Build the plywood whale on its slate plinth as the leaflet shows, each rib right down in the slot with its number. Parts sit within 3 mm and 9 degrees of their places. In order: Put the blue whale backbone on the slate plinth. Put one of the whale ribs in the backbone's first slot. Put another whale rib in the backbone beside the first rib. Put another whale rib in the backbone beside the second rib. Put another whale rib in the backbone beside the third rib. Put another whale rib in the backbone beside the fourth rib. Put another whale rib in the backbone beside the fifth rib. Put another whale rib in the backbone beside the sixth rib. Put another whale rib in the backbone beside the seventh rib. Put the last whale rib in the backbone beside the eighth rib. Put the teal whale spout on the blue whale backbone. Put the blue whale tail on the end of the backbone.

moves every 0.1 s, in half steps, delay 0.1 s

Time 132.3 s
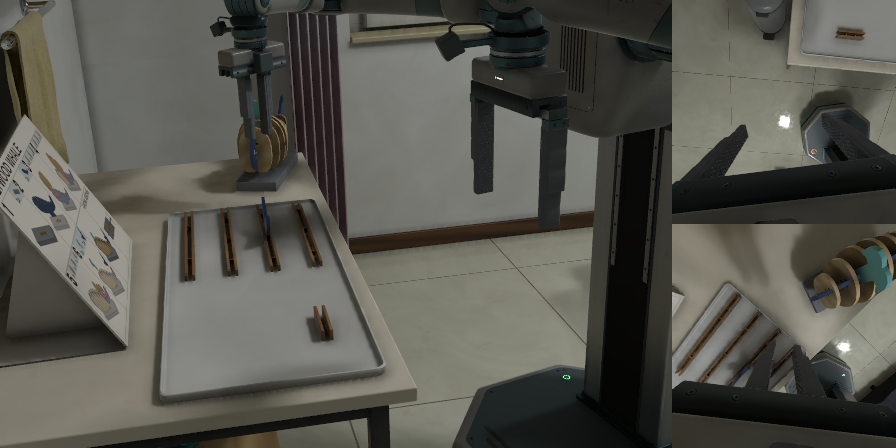C521 R455609665500600501575500566029e491549741 L549589499500600500460500592128e624537464

R516552379500554500500e446524399
R516552379499552502500e452526397
R516550382499552502500e458528398
R514544397499546502500e465524410
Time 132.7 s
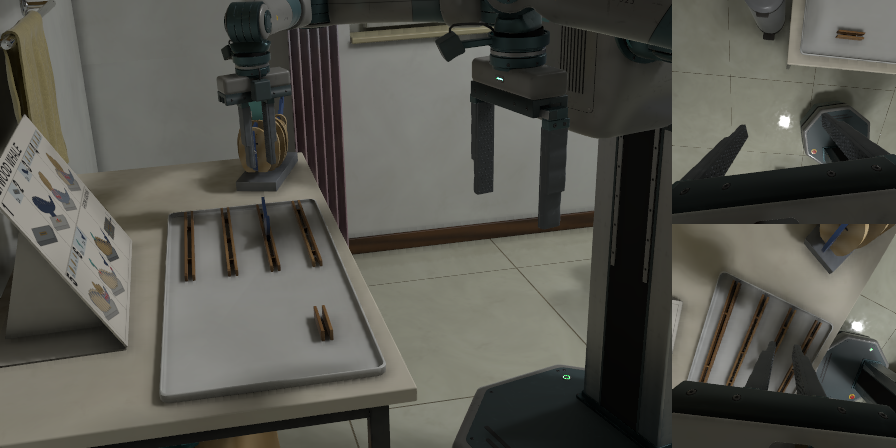C521 R457618646500600501591499541029e482553726 L549589499500600500460500592128e624537464

R512538417497538501500
R509524442497526501500
R505512464497516501500
R503506483
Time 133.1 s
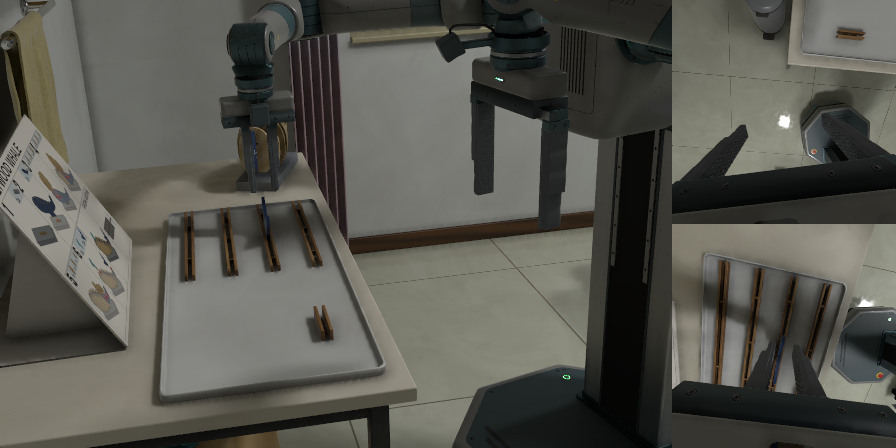C521 R459624631500600501598500520029e478556714 L549589499500600500460500592128e624537464

hold
hold
hold
hold
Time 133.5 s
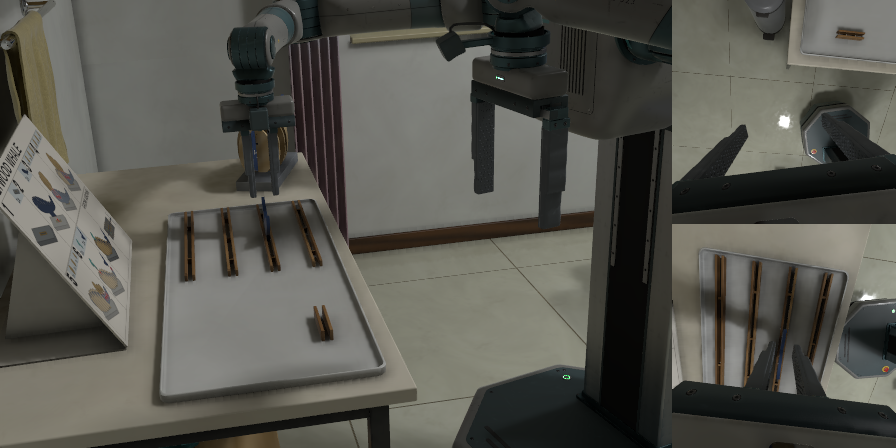C521 R459625628500600500599500516029e477557712 L549589499500600500460500592128e624537464

hold
hold
R501498503
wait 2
R501516503
R499534502
R499554502
R499564502
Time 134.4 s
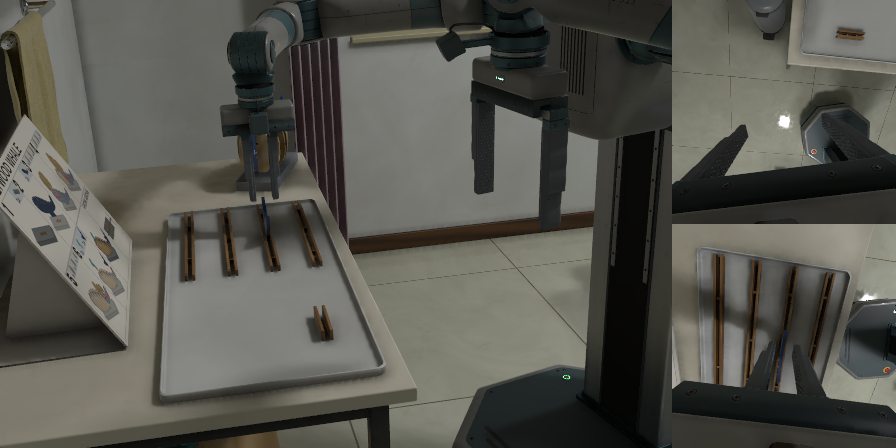C521 R459628629500600500599500516029e477558712 L549589499500600500460500592128e624537464

R499558502
R501546503
R502528501
R502516501
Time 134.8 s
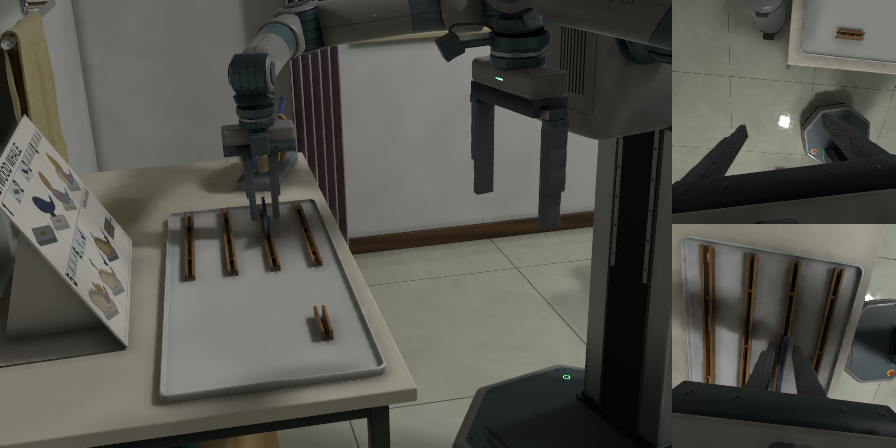C521 R458637629500600500599500516029e478562711 L549589499500600500460500592128e624537464

hold
hold
hold
R502500501500500500471
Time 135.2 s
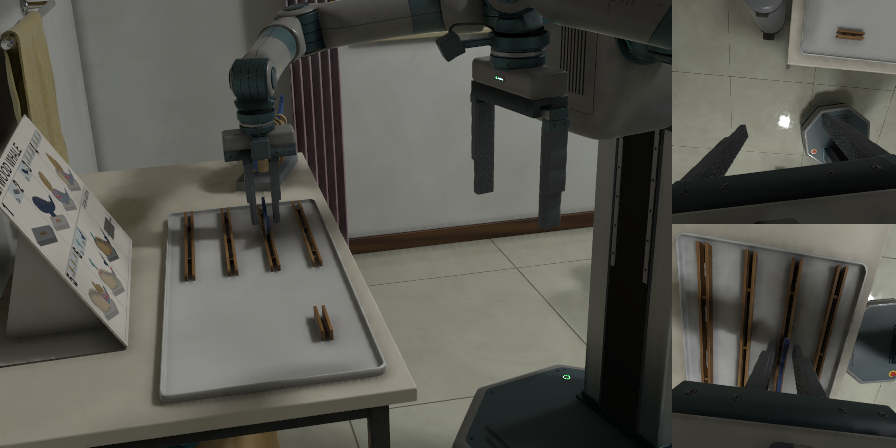C521 R458639629500600500599500516029e478564711 L549589499500600500460500592128e624537464

hold
hold
hold
R501484503
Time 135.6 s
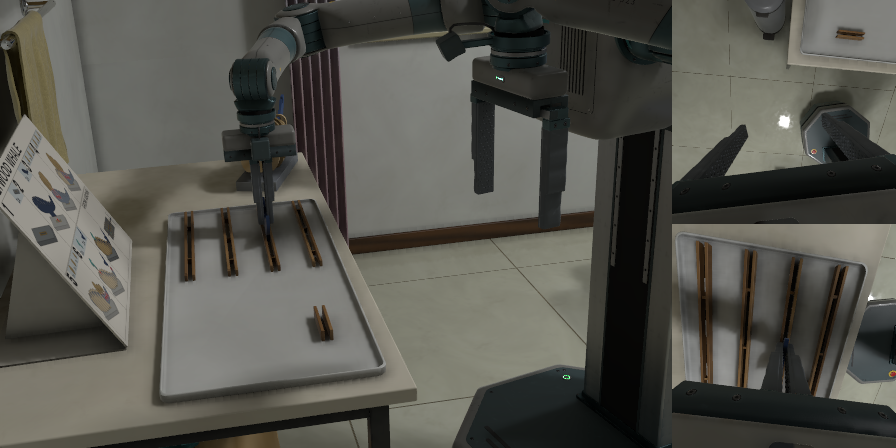C521 R458639629500600500599500516005e478564711 L549589499500600500460500592128e624537464

R501460503
R501426503
R502392501
R501368505500498500500
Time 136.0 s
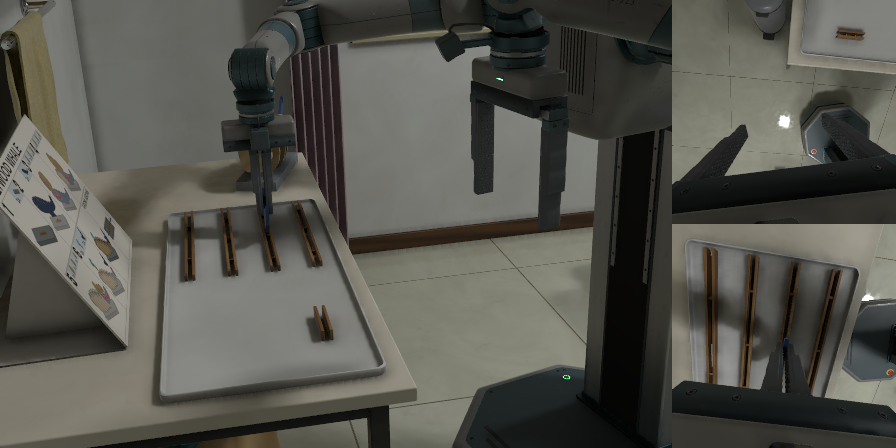C521 R458632629500600500599500516005e478562712 L549589499500600500460500592128e624537464

R501358514502496501500
R500360535503490499500e503426523
R500372563501484498500
R499390592501476498500
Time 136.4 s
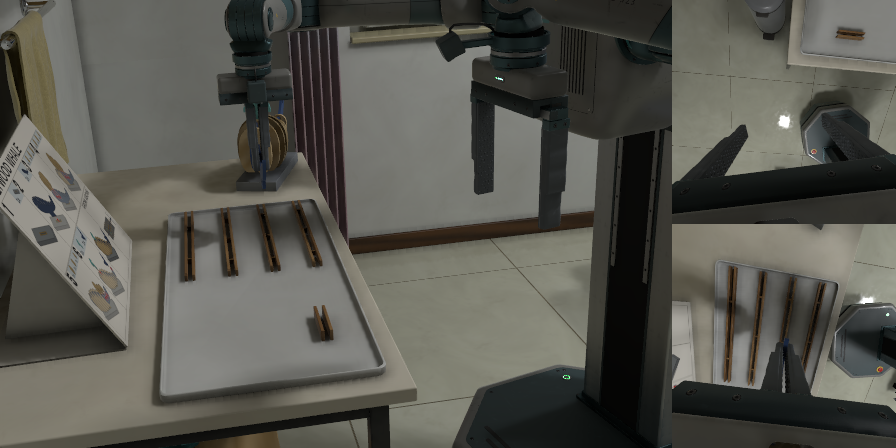C521 R458608633499600500598500521005e478548715 L549589499500600500460500592128e624537464

R499414616501472498500
R499434632500466500500
R498452641500464500500
R500464646501462498500
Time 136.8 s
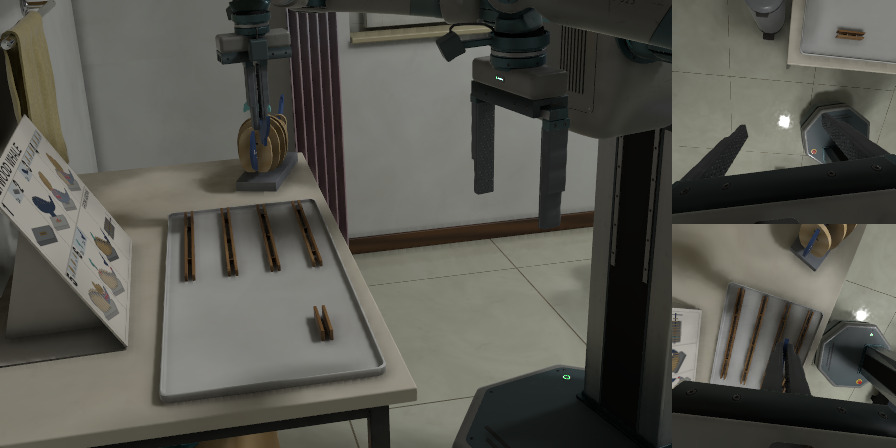C521 R458597649500600500594500534005e483544727 L549589499500600500460500592128e625537464

R498472650501462498500
R498474650501462498500
R498476650500462500500e577496599
R500476649502462501500e577492590
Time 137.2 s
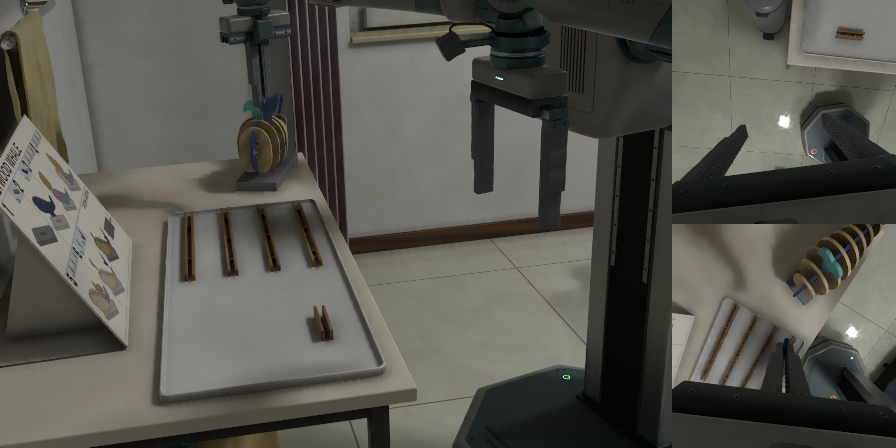C521 R457593672500600500585500553005e493544744 L549589499500600500460500592128e625537464

R499476651502462501500
R500476649502462501500
R499478648502462501500
R499476648502460501500
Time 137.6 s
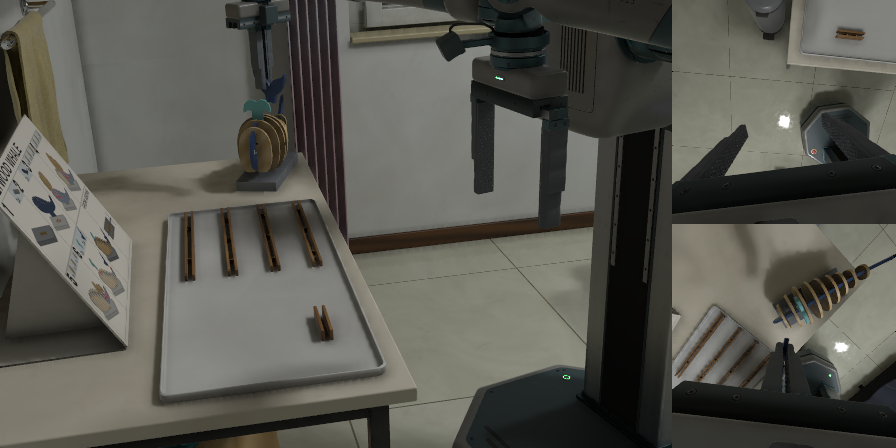C521 R457589695500600500572500570005e506543759 L549589499500600500460500592128e625537464

R498476650503460499500
R498476650501460498500
R498476650501462498500
R499478648502462501500
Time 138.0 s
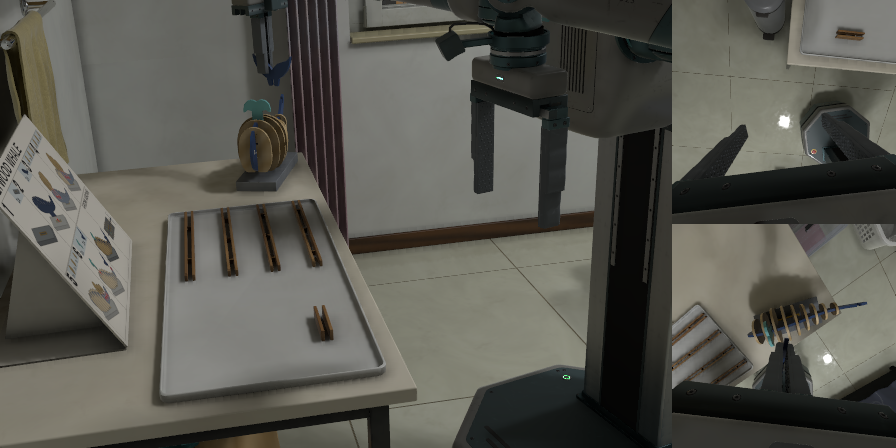C521 R455585722500600500553500585005e520544770 L549589500500600500460500592128e624537464

R500480649502462501500
R500488649502460501500
R499500648502460501500
R498524641502464501500
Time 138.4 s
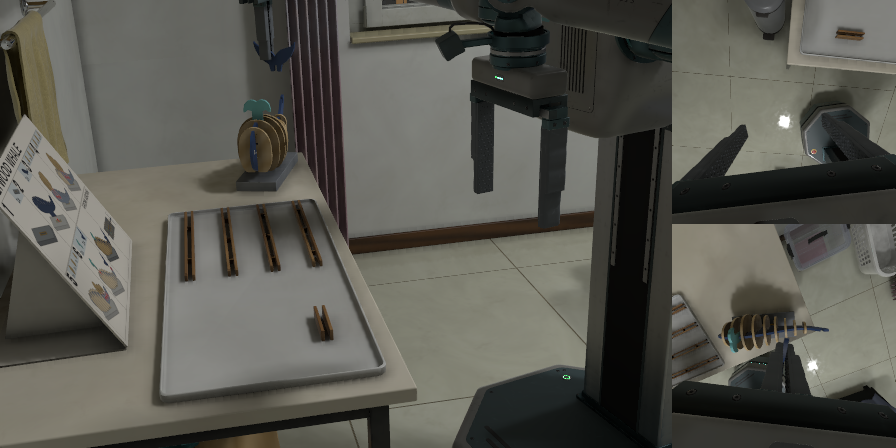C521 R455583742500600499536501593005e527545775 L549589500500600500460500592128e624537464

R499554627502468501500
R501574600502474501500
R501582566502482501500
R502570536
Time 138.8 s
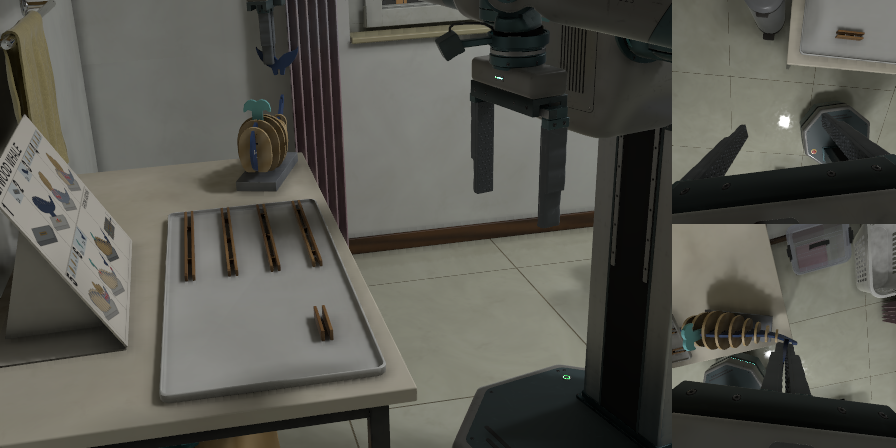C521 R455593763500600499519501598005e536546779 L549589500500600500460500592128e624537464

R501550517
R501528505502498501500
hold
hold
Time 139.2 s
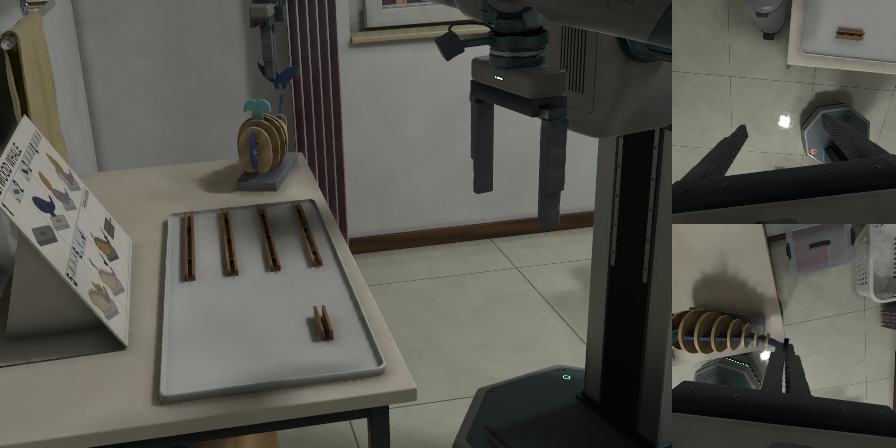C521 R454600765500600500517500599005e537546779 L549589500500600500460500592128e624537464

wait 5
R504496498
hold
hold
hold
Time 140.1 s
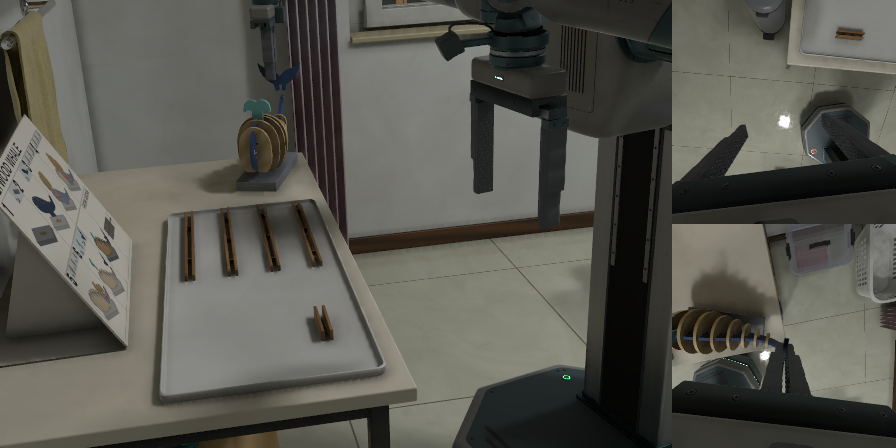C521 R455600765500600500517500599005e537546780 L549589500500600500460500592128e624537464

R502508501
R502520501
R502530501
R502532501
R502532501499500502500
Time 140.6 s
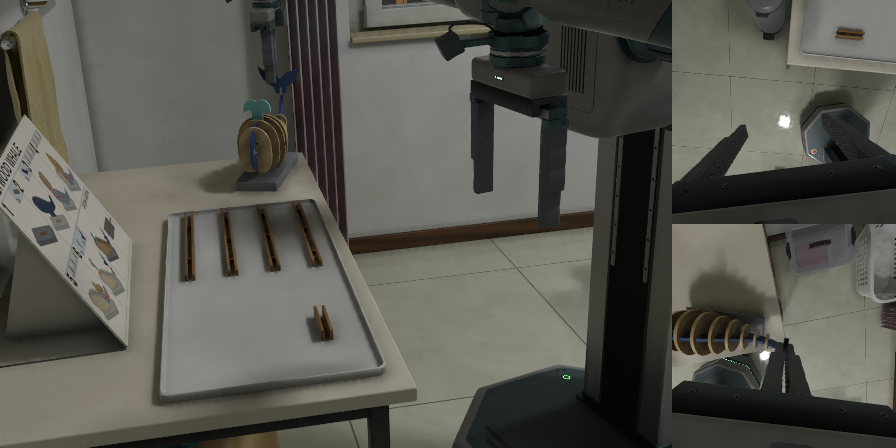C521 R455603765500600500517499599005e537546780 L549589500500600500460500592128e624537464

R503532499
R503534499
R503532499
hold
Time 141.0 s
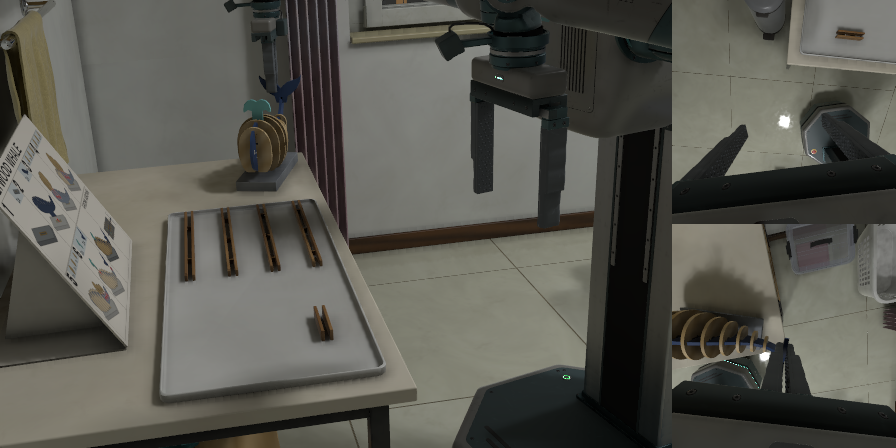C521 R454609765500600500517500599005e538546780 L549589500500600500460500592128e624537464

R503510499
hold
R503500499
hold
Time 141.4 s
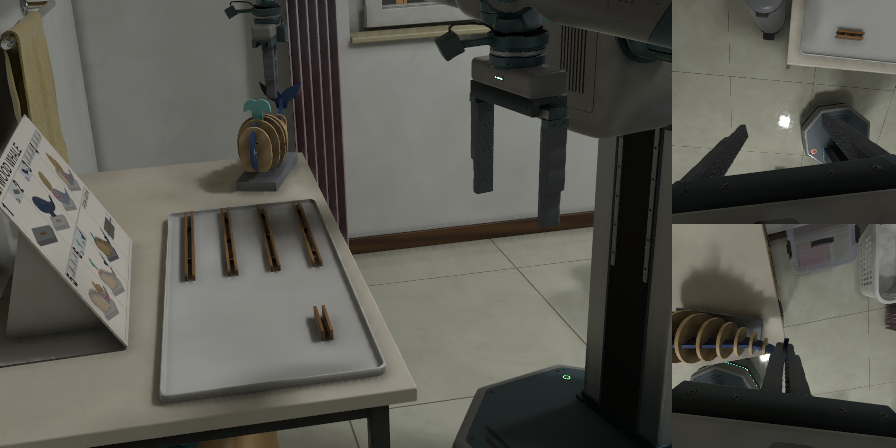C521 R454611765500600500517500599005e539546780 L549589500500600500460500592128e624537464

hold
R502498501500500500511
hold
hold
hold
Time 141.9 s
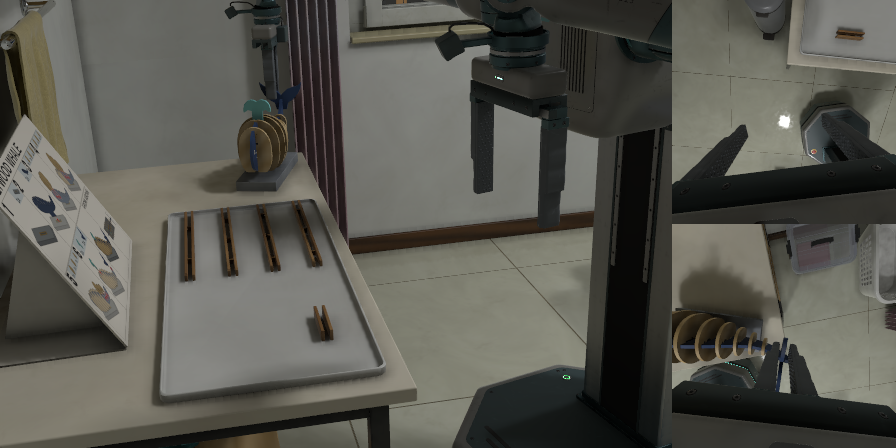C521 R454611765500600500517500599016e539546780 L549589500500600500460500592128e624537464

R503482499
R504456498
R513424498
R531398502e515502506 Le496500500
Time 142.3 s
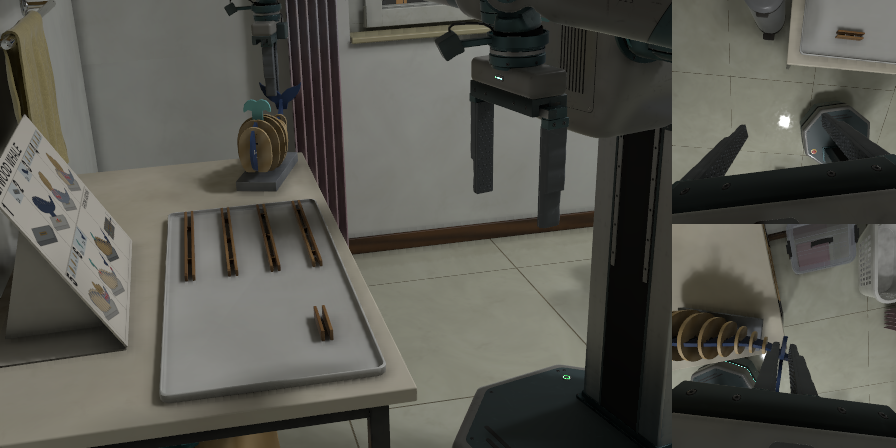C521 R455606765500600500517500599016e539546780 L549589500500600500460500592128e624537464

R562396509
R596410515
R621432520500500500540
R634448521500500500540e613496529
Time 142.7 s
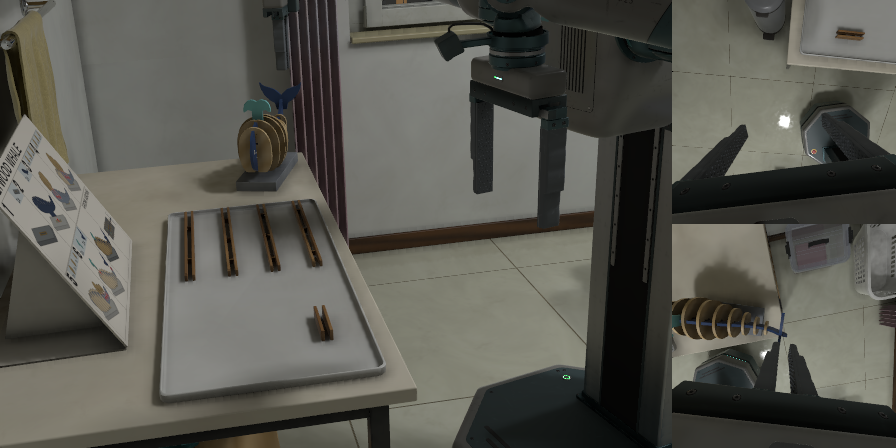C521 R464593766499600500517500599016e544546782 L549589500501600500460500592128e624537464

R628460520500500500540e613480525
R609468516499500497511e598472519
R580478510499500497500e575472511
R546486504e539476505
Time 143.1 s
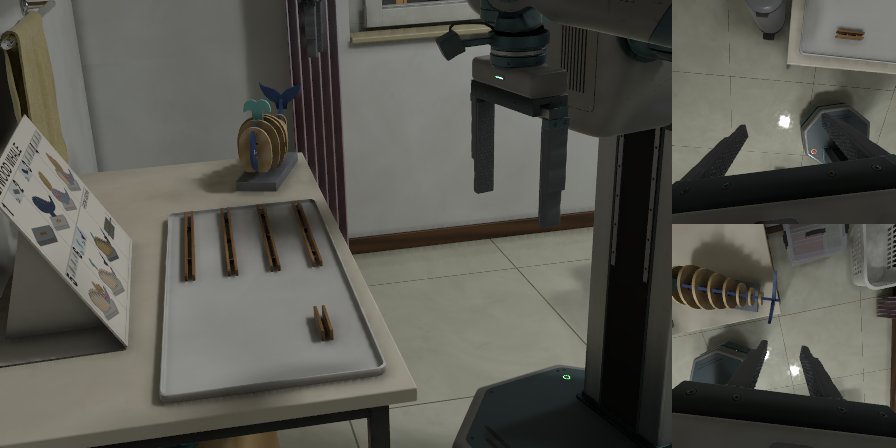C521 R483587769498600500517500599056e562544787 L549589500500600500460500592128e624537464

Re520488502
hold
hold
hold
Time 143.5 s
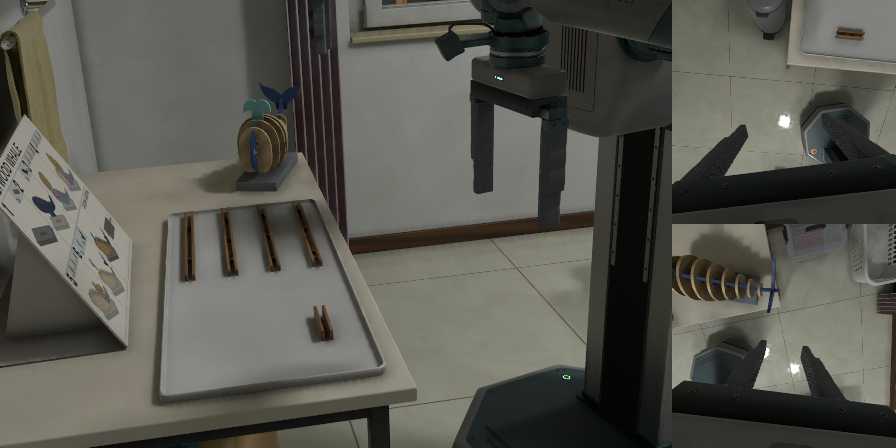C521 R486586770499600500517500599060e567542787 L549589500500600500460500592128e624537464

hold
hold
hold
hold
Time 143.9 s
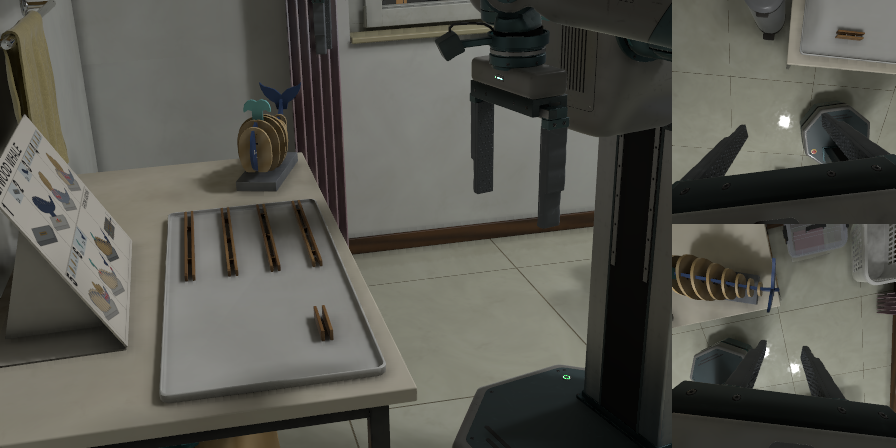C521 R487586770499600500517500599060e567542787 L549589500500600500460500592128e624537464

hold
hold
hold
hold
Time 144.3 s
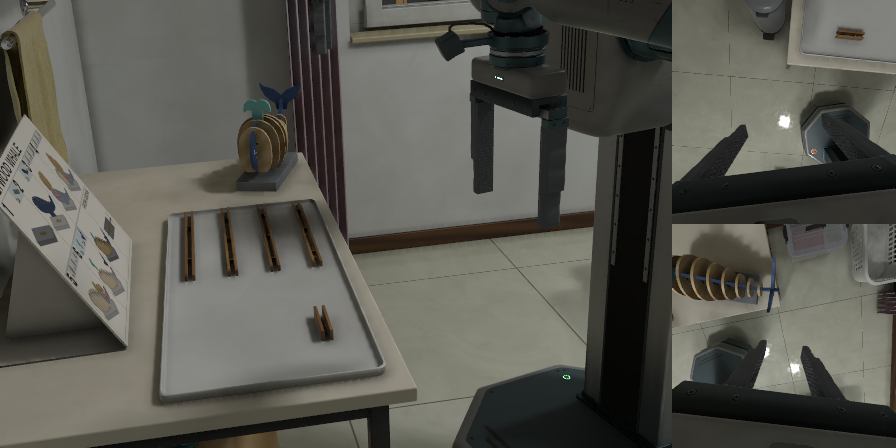C521 R487586770499600500517500599060e567542787 L549589500500600500460500592128e624537464

done
